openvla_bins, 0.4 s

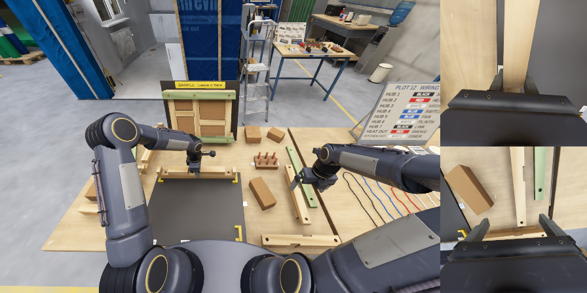R 366 178 636, 0 68 73, 100 5 -4, 110. L -121 138 820, 0 68 73, 0 73 -68, 38. Base. Head 4 47. Camera 780, 0 -68 -73

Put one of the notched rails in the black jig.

128 128 128 128 128 128 255 128 129 129 128 129 129 65 128 128 128 128 128
